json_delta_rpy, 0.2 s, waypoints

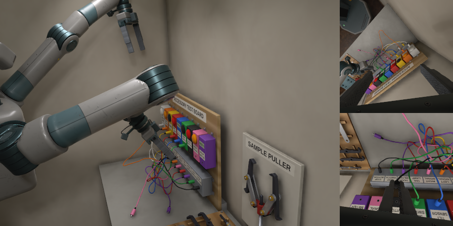R 620 -223 1062, 51 -29 -81, 50 86 0, 13. L 698 88 1486, 13 -19 -97, 82 57 0, 128. Base. Camera -49 -1100 1572, 59 76 -28, 78 -62 -6

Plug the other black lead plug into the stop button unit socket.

{"right": {"position": {"x": 12.0, "y": -6.1, "z": 9.8}, "rotation": {"roll": -0.4, "pitch": -0.1, "yaw": 4.5}, "grip": 0.00}, "base": {"forward": 0.1, "left": 0.0, "turn_left": 0.0}}
